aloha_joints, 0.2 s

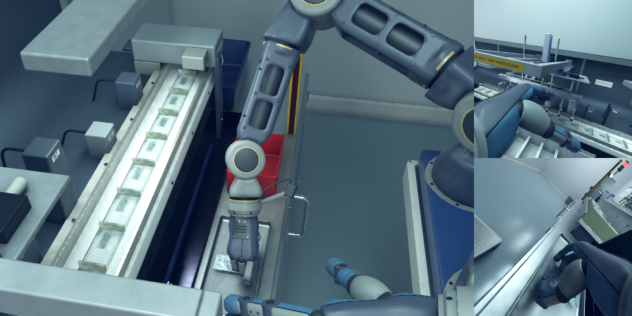R joints 33 70 46 115 -22 18 -73, 574 0 7, -13 0 -99, 1 100 0, 28, tips 13 11 91, 13 67 92, 5 37 62, -8 33 55. L joints 60 -5 -10 133 86 68 -60, 497 349 460, 64 -61 -46, -74 -66 -16, 81, tips 13 10 103, 18 -89 104, 3 -89 105, -11 -90 102. Torso joints 518. Camera 495 590 802, 14 -74 -65, -98 -18 0
[1.041, -0.084, -0.177, 2.326, 1.493, 1.187, -1.056, 1.00, 0.013, 0.010, 0.103, 0.018, -0.089, 0.104, 0.003, -0.089, 0.105, -0.011, -0.090, 0.102, 0.572, 1.221, 0.796, 1.999, -0.390, 0.309, -1.277, 0.35, 0.013, 0.011, 0.091, 0.013, 0.067, 0.092, 0.005, 0.037, 0.062, -0.008, 0.033, 0.055, 0.518]

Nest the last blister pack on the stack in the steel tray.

[1.041, -0.084, -0.177, 2.327, 1.493, 1.187, -1.056, 1.00, 0.013, 0.010, 0.103, 0.018, -0.089, 0.104, 0.003, -0.089, 0.105, -0.011, -0.090, 0.102, 0.589, 1.182, 0.821, 2.026, -0.382, 0.310, -1.270, 0.37, 0.013, 0.010, 0.091, 0.013, 0.069, 0.092, 0.005, 0.037, 0.062, -0.008, 0.033, 0.055, 0.518]
